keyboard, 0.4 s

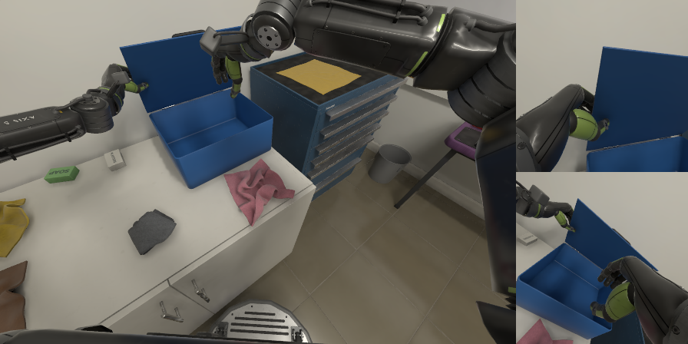R -75 220 474, -17 95 24, -57 -30 77, 39, tips 15 20 124, 21 75 125, 4 74 125, -13 75 121, -27 77 110. L -349 268 595, 31 51 80, 56 58 -59, 0, tips 16 -42 122, 20 -57 125, 4 -57 124, -13 -58 122, -28 -56 109. Base. Head 3 49. Camera 573, 0 75 66, 100 0 0

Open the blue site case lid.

R> x1 L> a17 r11 w23 k7 q2 l6 x1 thumb 0 1 1
